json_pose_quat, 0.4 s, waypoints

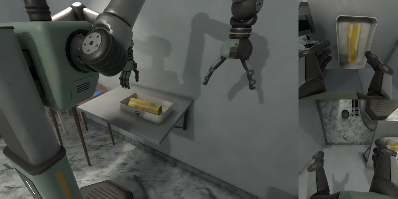R 311 -580 1144, 0 0 -100, 0 100 0, 126, tips 0 -75 145, 23 74 147, 0 74 147, -23 74 147. L 452 -55 1008, 7 0 -100, 99 -12 7, 90, tips 0 55 145, 23 -53 146, 0 -53 147, -23 -53 147. Base. Camera -263 -568 1338, 78 42 -46, 47 -88 -2
{"right": {"position": [0.311, -0.580, 1.144], "rotation": [0.001, 0.000, -1.000, -0.001], "gripper": 0.126, "thumb": [0.000, -0.075, 0.145], "index": [0.023, 0.074, 0.147], "middle": [0.000, 0.074, 0.147], "ring": [-0.023, 0.074, 0.147]}, "left": {"position": [0.452, -0.055, 1.008], "rotation": [0.024, 0.747, 0.663, 0.028], "gripper": 0.090, "thumb": [0.000, 0.055, 0.145], "index": [0.023, -0.053, 0.146], "middle": [0.000, -0.053, 0.147], "ring": [-0.023, -0.053, 0.147]}, "base": [0.000, 0.000, 0.000]}

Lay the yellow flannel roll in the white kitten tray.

{"done": true}
